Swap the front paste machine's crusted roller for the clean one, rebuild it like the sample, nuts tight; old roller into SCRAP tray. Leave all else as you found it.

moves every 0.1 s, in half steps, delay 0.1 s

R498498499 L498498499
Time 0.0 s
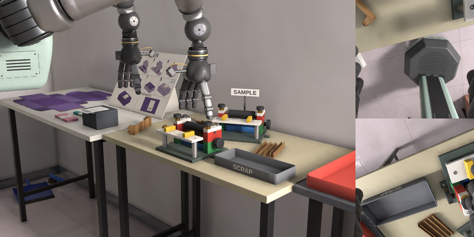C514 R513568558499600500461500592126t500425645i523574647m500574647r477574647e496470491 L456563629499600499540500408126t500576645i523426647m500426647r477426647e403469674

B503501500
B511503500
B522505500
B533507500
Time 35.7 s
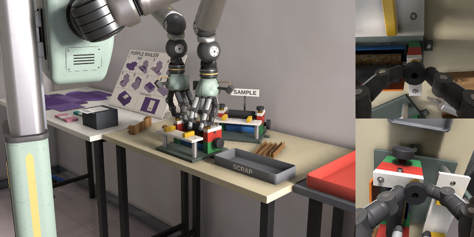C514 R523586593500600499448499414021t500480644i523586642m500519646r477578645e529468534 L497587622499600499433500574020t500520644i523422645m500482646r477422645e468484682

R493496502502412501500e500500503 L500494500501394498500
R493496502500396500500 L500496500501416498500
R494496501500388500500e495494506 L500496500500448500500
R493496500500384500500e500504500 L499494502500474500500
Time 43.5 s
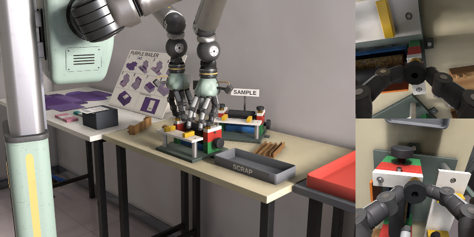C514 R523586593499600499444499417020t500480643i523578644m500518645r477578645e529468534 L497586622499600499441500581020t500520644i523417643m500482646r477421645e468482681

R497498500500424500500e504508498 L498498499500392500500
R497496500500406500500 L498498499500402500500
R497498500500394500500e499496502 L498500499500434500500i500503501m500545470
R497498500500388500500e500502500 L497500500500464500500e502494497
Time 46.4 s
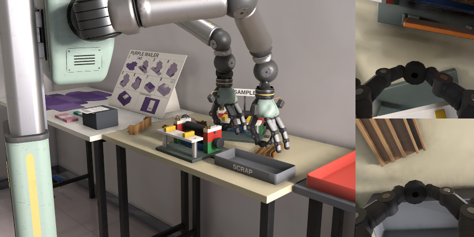C514 R567603580499600500568501427020t500481643i523578644m500518645r477578645e535490525 L539602624499600500428499569020t500520644i523422645m500482646r477423645e484491656

R498524499 L497528500t500472486m500543473
L496508502t500477490i500502501m500536480r500502501
R496498502 L497498500500500500500t500483494i500503501m500528487r500505502
Lt500487496m500524490r500503501
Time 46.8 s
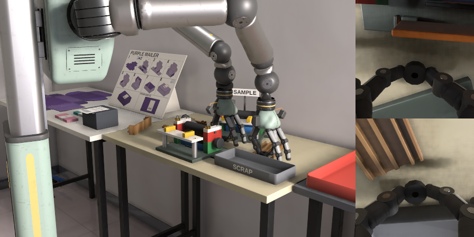C514 R568610579499600499567500426020t500481643i523578644m500518645r477578645e536494527 L539610624500600500433500574020t500520644i523423646m500482646r477423645e485495654

Li500501500r500500501
Lt500485495i500499499r500498499
hold
L496498502
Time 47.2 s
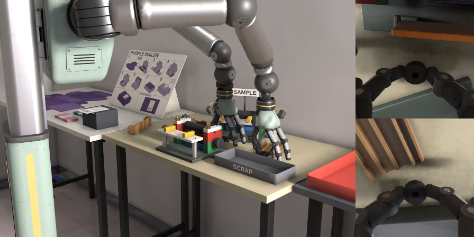C514 R568611579499600500567500426020t500481643i523578644m500518645r477578645e536494527 L539610624499600500433500574021t500521645i523425646m500482646r477425646e485495654

R497496500 Li500498499m500523490r500498499
hold
L499496502
hold
L497498500
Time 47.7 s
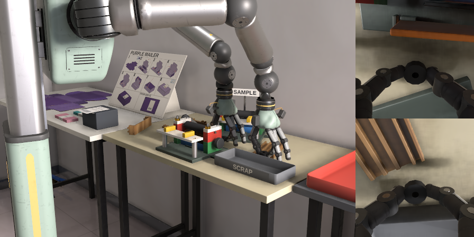C514 R568610580499600500567500426020t500481643i523578644m500518645r477578645e536494527 L539610624499600500433500574021t500521645i523423645m500482646r477423645e485495654

R497502500 L496504499
R498508499 L496510499
R498512499 L498514499
R498514499 L498514499
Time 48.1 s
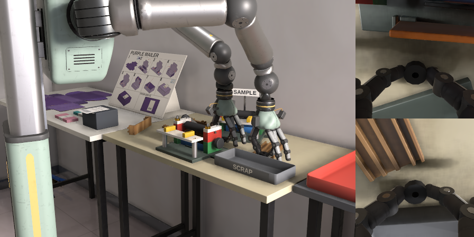C514 R568611579499600500567500426020t500481643i523578644m500518645r477578645e536495527 L539611624499600500433500574021t500521645i523423645m500482646r477423645e485496654

R497510500 L497510500
hold
hold
hold
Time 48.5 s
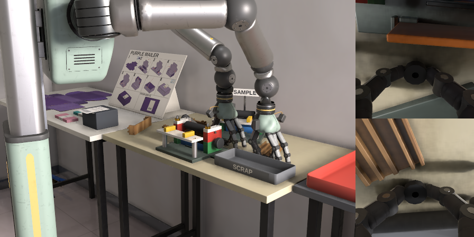C514 R568614579499600500567500426020t500481643i523578644m500518645r477578645e536496528 L539614624499600500433500574021t500521645i523423645m500482646r477423645e485498653

R498498499500502500500t500522490m500465482 Lt500489496m500517493
Rt500508498m500487496 Lt500496499m500506498
Rt500499500m500500501 Lt500501500m500499500
R497498500m500501500
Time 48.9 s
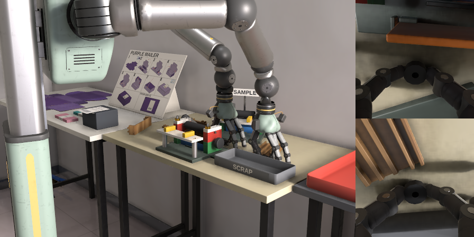C514 R568614579499600500566500425020t500481644i523578644m500519646r477578645e536496528 L539614624499600500433500574022t500521645i523423645m500481646r477423645e485498653

Rt500500499 Lt500501500
R497498500t500500499m500500499 Lt500501500m500500499
R497486500t500497500i500503499m500503500r500503499 L497488500t500503500i500498499m500497500r500498499
R497472500t500492501i500510495m500507500r500510495 L497478500t500507500i500490495m500492500r500490495
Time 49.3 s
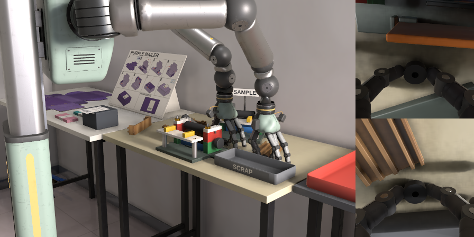C514 R568614579499600500566500425025t500479644i523578644m500521646r477578645e536496528 L539614624499600500433500574026t500523645i523423645m500480647r477423645e485498653

R497462500t500491501i500513493m500508500r500517491 L497470500t500508500i500486493m500492500r500486493
R496464499t500494501i500514492m500505500r500516490 L496472499t500505500i500482490r500482490
R497476500i500512492r500514490 L497480500t500502500i500485490m500498500r500485490
R497492500i500510493r500509493 Li500489492r500489492
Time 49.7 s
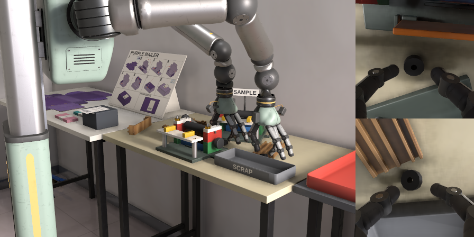C514 R568607579499600500566500425039t500471644i523590638m500528646r477592637e536492526 L539608624500600500433500574040t500530645i523410639m500472647r477410639e485494655

Ri500508493r500507495
Ri500506495
Ri500504497 Li500497497r500497497
Rr500501499 Li500498498r500498498
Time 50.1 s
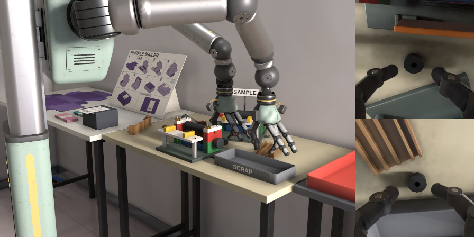C514 R568606579499600500566500425040t500471645i523600631m500528646r477602630e536492526 L540608624499600500433500574040t500530645i523400631m500472647r477400631e485494655

Li500498498r500498498
Li500496497r500497497
hold
Li500498498
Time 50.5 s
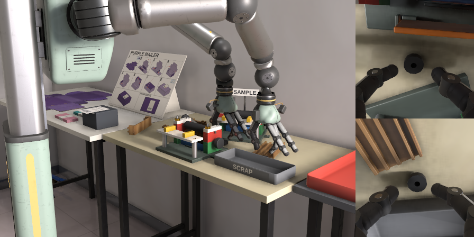C514 R568606579499600500566500425040t500471645i523603629m500528646r477601631e536492526 L539608624499600500433500574040t500530645i523400631m500472647r477400632e485494655

Lr500496496
Lr500497497
Lt500502501m500498501
Lt500513503m500487503
Lt500526504m500471503r500497498
Lt500537501m500461500
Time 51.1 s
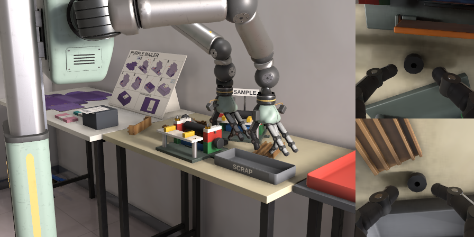C514 R568606579499600500566500425040t500471645i523603629m500528646r477601630e536492526 L539608624499600500433500574046t500532646i523398629m500469648r477400632e485494655

Lt500535498m500466497r500497497
Lt500524496
Lt500514496r500499499
hold
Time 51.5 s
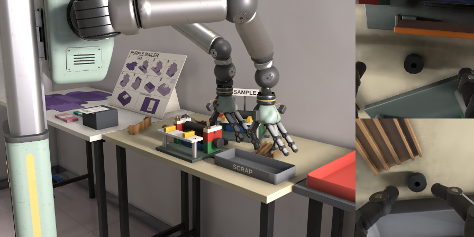C514 R568606579499600500566500425040t500471645i523603629m500528646r477601630e536492526 L539608624499600500433500574122t500569647i523398629m500429648r477398629e485494655

hold
Rt500497501m500503501
Rt500486504m500514504
Rt500474505m500530504
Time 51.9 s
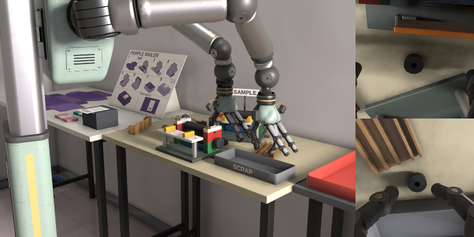C514 R568606579499600500566500425040t500470645i523603629m500528646r477601630e536492526 L539608624499600500433500574126t500575645i523398629m500427647r477397629e485494655

Rt500462501m500539500
Rt500466498m500533497
Rt500476496m500520496
Rt500486496
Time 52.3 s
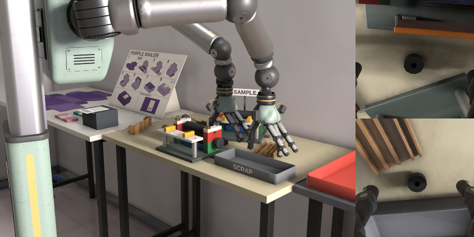C514 R568606579499600500566500425109t500438649i523603629m500565649r477601630e536492526 L539608624499600500433500574126t500576645i523398629m500427647r477397629e485494655

hold
hold
R497492500t500501499m500497500 L496486499498504499500t500496500m500503500
R497486500500504500500t500505500m500494500 L496472499498506499500t500493500m500506500
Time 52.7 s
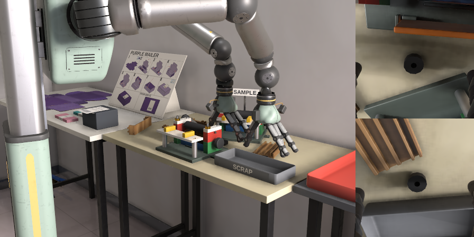C514 R568606579499600500566500425126t500426646i523603629m500573647r477601630e536492526 L539608624499600500433500574126t500576645i523398629m500427647r477397629e485494655

R497480500500506500500t500509500m500491500 L496456502500510500500t500490500m500509500
R496478499500508500500t500510499m500490499 L496446502499514502500t500489500m500510500
R494474501500510500500t500510499m500490499 L496434499499520502500t500490500m500511500
R494472501500512500500t500508499m500490499 L494428501500522500500t500492500m500510500
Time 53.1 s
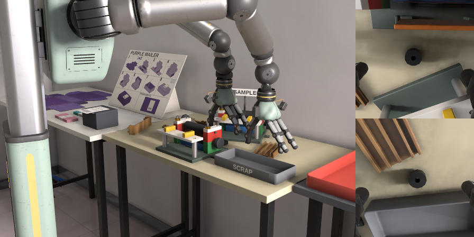C514 R568603579499600500563500422113t500434646i523603629m500564647r477601630e535490525 L539599624499600499439500579112t500566645i523398629m500436647r477397629e483488657

R490468503500516500500t500506500m500490500 L494424501500524500500t500494500m500510500
R488464503497518500500t500506500m500489500 L490426500499526502500t500494500m500510500
R485462504497520500500t500506500m500488499 L490426500499528502500t500494499m500510499
R479464505499524502500t500508500m500488495 L489426502499528502500t500493499m500511496
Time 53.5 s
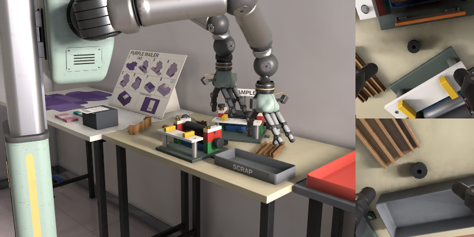C514 R566596580499600499554500416092t500442645i523603629m500552646r477601630e535486523 L538583624499600499455501589092t500558646i523398629m500448647r477397629e480477658

R475466507500524500500t500508500m500488490 L487428500499528502500t500492500m500511492e484448491
R472470507497524500500t500509500m500489487 L486426499500530500500t500492500m500511488
R470472507497526500500t500509497m500490489 L483426500500532500500t500491497m500510487
R467476511497528500500t500509494m500490493 L480428500499532502500t500491494m500510491
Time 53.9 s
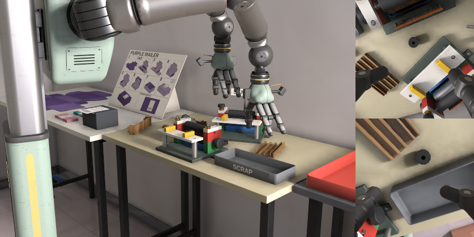C514 R562589581498600498538499407068t500450645i523603629m500536637r477601630e535483521 L536567624498600498476501597070t500550645i523398629m500463640r477397629e476465658

R464480511499528502500t500509491m500490497 L477430501499532502500t500491491m500510495
R462484511499528502500t500509488m500494499 L470430500499534502500t500491489m500509499
R460488510498528499500t500509488m500495500 L464432498499534502500t500491488m500505499
R460490510498528499500t500510492 L456438500499534502500t500490492m500504500
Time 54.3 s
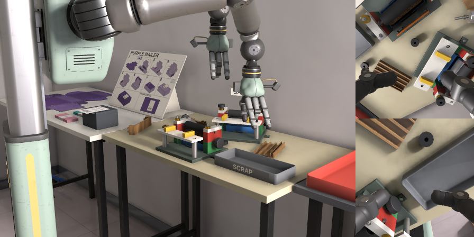C514 R555585583497600498517498402046t500462637i523603629m500525631r477601630e535482521 L532552624497600498501502600047t500539637i523398629m500474631r477397629e470454659

R459494512497528500500t500508496m500498500 L446450500499534502500t500492496e460458510
R459496512497528500500t500507499 L436466500499534502500t500493499e460464517
R459498512497526500500t500506500 L430486498499534502500t500494500e464478525
R460498513499526502500t500499500m500497499r500501499e498492516 L430504498497534500500e470488530
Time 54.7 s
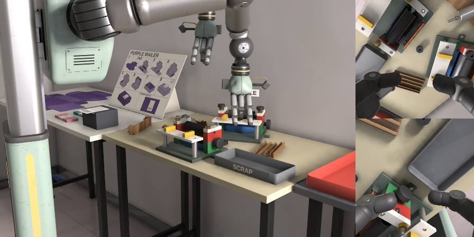C514 R546584585497600496496496400033t500472628i523603629m500522631r477601630e535483522 L520541623496600498527503596033t500528629i523398629m500478631r477397629e460445662

R460500513498528499500t500501499i500498502m500493497r500499501e496484519 L432524497497534500500t500497500
R462498511498526499500t500502500i500500499m500501500r500501499e497492518 L441538499499532502500
R460502510497524500500i500499500m500498499e500504513 L450552500499532502500
R462502511497524500500i500501499m500504502r500502498e501508516 L461560499497530500500
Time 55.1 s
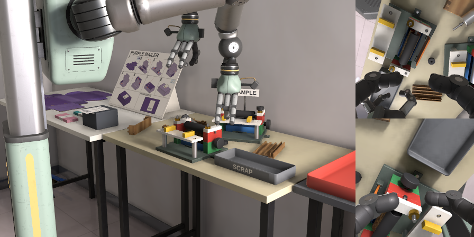C514 R538584588497600495475495403027t500474628i523602630m500518629r477600631e534481525 L506546623495600498550504586029t500524629i523398629m500478631r477397629e455444669

R461504509497524500500i500504496m500502501r500503498e500506517 L470566497497530500500
R461504509498522499500i500504496e498498516 L474568498497530500500
R463506510500520500500i500504496r500502498e496490519 L480570497497528500500
R466508509500518500500 L484572498497528500500
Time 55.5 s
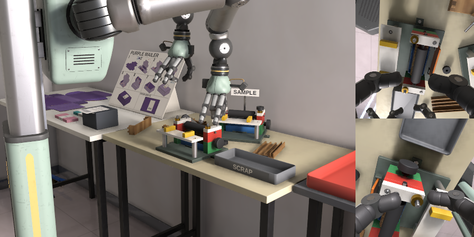C514 R530585590496600494459493409028t500476629i523600631m500521631r477602630e534481528 L499560622494600497569506572028t500524629i523398629m500478631r477397629e458449671

R470510507498514499500 L488572499498526499500
R475512507498512499500 L492572501498524499500
R482514504499510502500 L494568498497522500500
R490514500500508500500 L496564499498520499500
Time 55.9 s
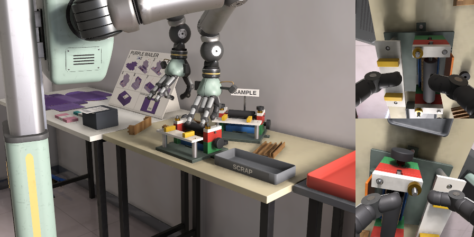C514 R523587592496600494448493415028t500476629i523600632m500522631r477603629e534482531 L497576622494600496582507557028t500524629i523398629m500478631r477397629e465458672

R496516499500504500500 L496556499500516500500e525554506
R496516499 L496544499500512500500e518550509
R497514500 L498534499e513534502
R498510499 L498526499e511522498
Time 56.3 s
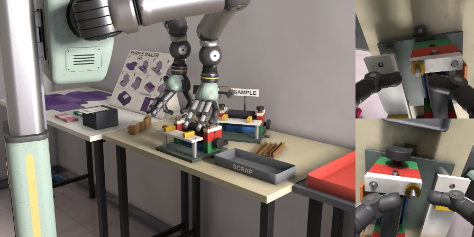C514 R522591593495600494445492417028t500476629i523600632m500522631r477603629e534485532 L496589622493600496588508546028t500524629i523398629m500478631r477397629e470468672

R498506499 L498514499e507512498
hold
hold
hold
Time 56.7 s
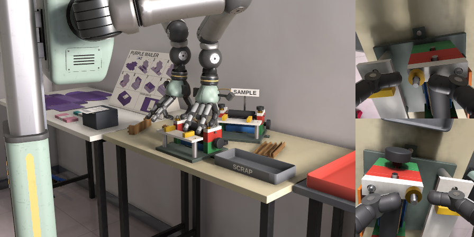C514 R522593593495600494445492417028t500476629i523600632m500522631r477603629e534486533 L496593622493600496589508545028t500524629i523398629m500478631r477397629e471471672

hold
L498500499
hold
R500498497 L501498498
hold
L498498499
hold
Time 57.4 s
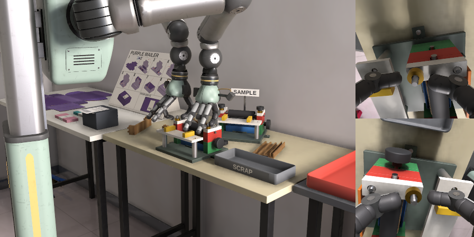C514 R522592592495600494445492417028t500476629i523600632m500522631r477603629e534486532 L497593622493600496589508546028t500524629i523398629m500478631r477397629e471471672

Rt500502500i500503497m500498500 Lt500499500m500502500
Rt500505500m500495500 Lt500496500m500505500
Rt500505500 L497498500
Rt500504500i500503497m500495500 Lt500496500m500505500
Rt500503500m500495500 Lt500496500m500505500
Rt500503500m500495500 Lm500505500
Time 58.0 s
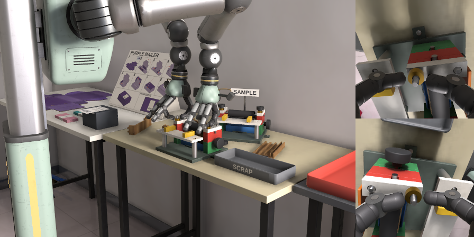C514 R522592592495600494445492417019t500480629i523599632m500517631r477603629e534486532 L496592622493600496589508546021t500521629i523398629m500483631r477397629e471471672

Rt500503500m500495500 Lt500497500m500505500
Rt500504500m500495500 Lt500496500m500505500
Rt500500499i500503497m500498499r500499501 Lt500500499m500501499
Rt500502498i500501499m500495497r500495504 Lt500499498i500502502m500503498r500502502
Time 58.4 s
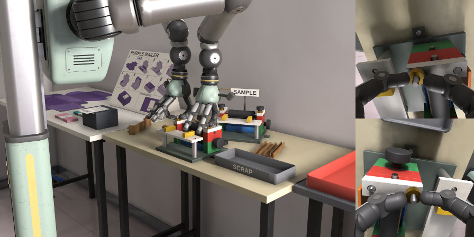C514 R522592592495600494445492417013t500482629i523599633m500513631r477603629e534486532 L496592622493600496589508546013t500518630i523398629m500487631r477397629e471471672

Ri500498501r500494505 Lt500498498i500506505m500505497r500506505
Rt500504498i500497502m500494497r500494505
Ri500498502r500494505 Lt500497499i500506505m500505498r500506505
Ri500499500r500494505 Li500506505r500506505
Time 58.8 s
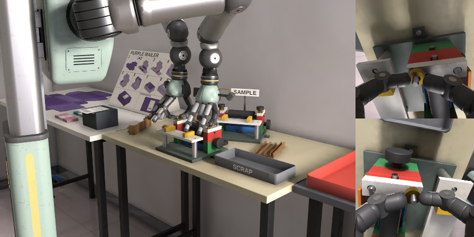C514 R522592592495600494445492417013t500482629i523594636m500512630r477598633e534486532 L496592622493600496589508546012t500518629i523402633m500488630r477402633e471471672

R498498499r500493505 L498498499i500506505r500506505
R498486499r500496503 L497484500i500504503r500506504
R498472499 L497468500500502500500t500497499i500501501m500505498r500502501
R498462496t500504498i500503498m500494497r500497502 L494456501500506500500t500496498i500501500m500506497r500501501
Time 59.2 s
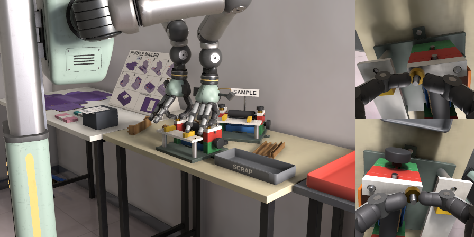C514 R522591592495600494445492417012t500482629i523589640m500512630r477591639e534485532 L496591622493600496589508546012t500518629i523408638m500488630r477408638e471470672

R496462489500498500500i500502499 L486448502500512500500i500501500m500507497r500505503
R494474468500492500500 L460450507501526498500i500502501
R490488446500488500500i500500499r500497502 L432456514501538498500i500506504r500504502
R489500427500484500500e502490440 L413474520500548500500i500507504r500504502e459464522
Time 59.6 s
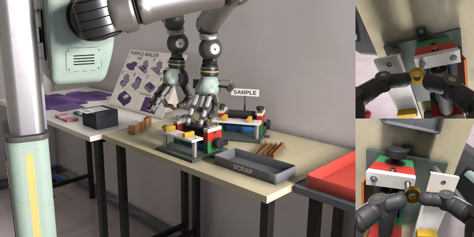C514 R522584589496600494448492415012t500482629i523590639m500512630r477588640e534481528 L493581623493600497593507535011t500518629i523410639m500489631r477412641e465462674

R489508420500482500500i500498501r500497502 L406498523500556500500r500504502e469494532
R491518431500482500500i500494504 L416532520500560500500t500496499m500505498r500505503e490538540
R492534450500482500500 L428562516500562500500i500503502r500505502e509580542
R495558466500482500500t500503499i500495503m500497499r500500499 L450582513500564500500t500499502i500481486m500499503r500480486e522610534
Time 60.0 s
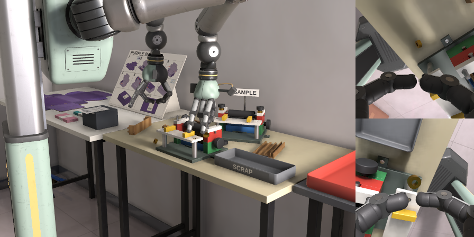C514 R520586573497600494459493409005t500485628i523588640m500508628r477586642e534480514 L474581627494600500600506495002t500514627i523417643m500495628r477417643e459461681

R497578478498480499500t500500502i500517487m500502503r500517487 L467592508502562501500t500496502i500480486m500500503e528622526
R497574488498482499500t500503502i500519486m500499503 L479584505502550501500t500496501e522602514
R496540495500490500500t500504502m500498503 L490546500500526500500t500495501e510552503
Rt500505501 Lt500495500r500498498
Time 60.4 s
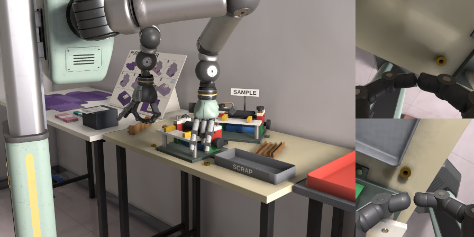C514 R520601568498600493472492404003t500486628i523595635m500507630r477596634e535488514 L466599630493600502588507453000t500512629i523399631m500495630r477399631e464485687

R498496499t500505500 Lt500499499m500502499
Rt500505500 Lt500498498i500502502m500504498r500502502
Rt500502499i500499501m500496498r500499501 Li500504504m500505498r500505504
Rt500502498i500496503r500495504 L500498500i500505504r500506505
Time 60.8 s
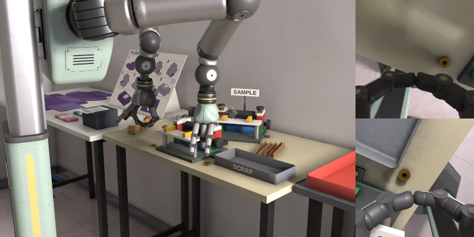C514 R519602568498600493473493404000t500491630i523602629m500505632r477602630e536489514 L465601629494600503586507450000t500510629i523397629m500495631r477398629e464487687

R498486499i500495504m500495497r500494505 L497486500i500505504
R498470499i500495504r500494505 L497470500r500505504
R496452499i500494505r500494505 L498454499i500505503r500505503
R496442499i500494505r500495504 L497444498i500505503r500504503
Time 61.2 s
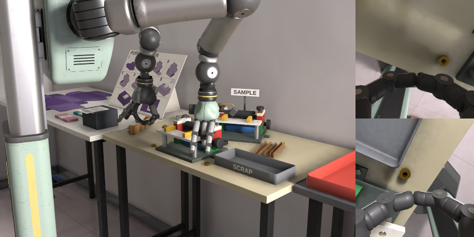C514 R520599568498600493473493404000t500491629i523598633m500505631r477597634e535487513 L465598630494600503587507450000t500510629i523403634m500496631r477404634e463484687

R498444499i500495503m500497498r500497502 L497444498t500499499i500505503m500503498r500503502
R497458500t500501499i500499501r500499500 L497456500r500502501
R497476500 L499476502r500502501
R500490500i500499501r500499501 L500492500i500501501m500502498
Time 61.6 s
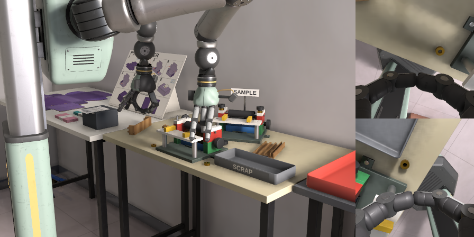C514 R519588568498600493473493404000t500491629i523592637m500505631r477592637e534481510 L465587629494600503587507451000t500510629i523408637m500496631r477408638e459476688

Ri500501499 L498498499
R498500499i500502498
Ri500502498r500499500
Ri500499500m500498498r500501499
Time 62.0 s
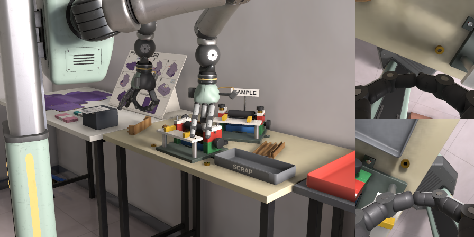C514 R520587568498600493473493404000t500490629i523593637m500504631r477592638e534480510 L465586630494600503587507450000t500510629i523409638m500496630r477409638e459475688

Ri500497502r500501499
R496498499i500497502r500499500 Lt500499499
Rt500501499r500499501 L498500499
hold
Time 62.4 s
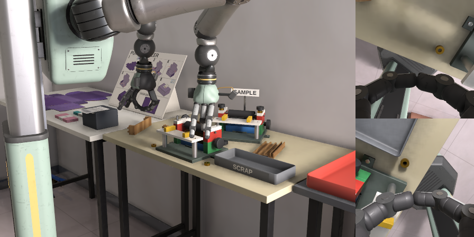C514 R519587568497600493473492404000t500490629i523592637m500505630r477591638e534480510 L465586629494600503587507450000t500510629i523409638m500496630r477409638e459475688

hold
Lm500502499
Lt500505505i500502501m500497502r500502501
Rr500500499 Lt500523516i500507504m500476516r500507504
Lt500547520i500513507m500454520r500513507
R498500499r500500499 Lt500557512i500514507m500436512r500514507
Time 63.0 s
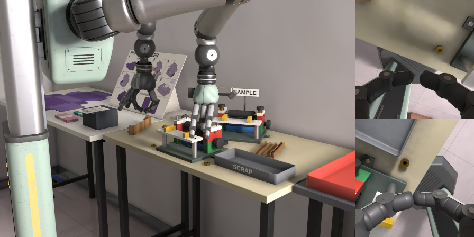C514 R519587568498600493473493404000t500490629i523591638m500505630r477590638e534480510 L465586629494600503587507450018t500520638i523413640m500485640r477413640e459475688

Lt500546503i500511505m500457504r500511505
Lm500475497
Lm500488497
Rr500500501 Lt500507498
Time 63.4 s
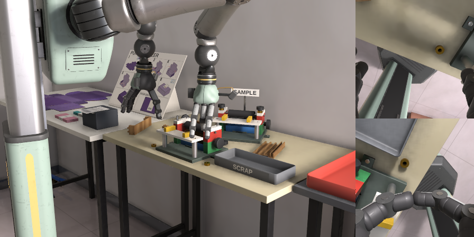C514 R519588568498600493473492404000t500490629i523591638m500505630r477591638e534480510 L465586629494600503587507450120t500570647i523425646m500433648r477425646e459475688

Rm500498499
Rt500495505i500497502m500502502r500498502
Rt500477516i500492505m500524517r500492505
Rt500451520i500487507m500553520r500487507
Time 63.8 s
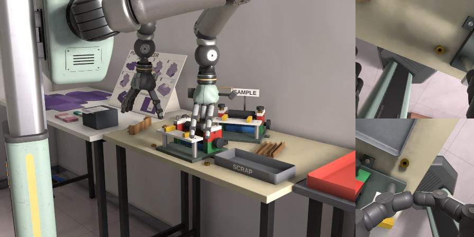C514 R519588568498600493473492404000t500488631i523590639m500506632r477590639e534480510 L465586629494600503587507450126t500575645i523426646m500426647r477426646e459475688

Rt500443513i500486507m500557515r500486507
Rt500453503i500489505m500548501r500489505
Rt500471496m500526495
Rm500513496
